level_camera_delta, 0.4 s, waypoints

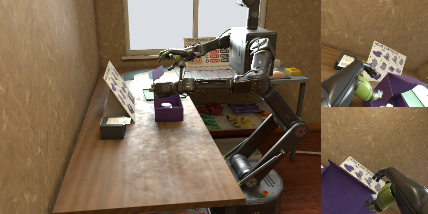R 17 410 1767, -68 73 -6, -73 -68 -7, 62, tips 15 8 124, 24 85 126, 6 86 125, -10 41 65, -22 40 58. L -12 477 1523, -15 39 91, 99 0 16, 43, tips 16 -18 125, 24 -75 126, 7 -76 125, -10 -41 65, -21 -39 59. Base. Camera 1447, -1 36 93, 100 2 0

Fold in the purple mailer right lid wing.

R488503593487487481501t500500500i500500499m500500500r500500499l500499501 L526471501467501519499t500500500i500500500m500500500r500501501l500500500 B500500500
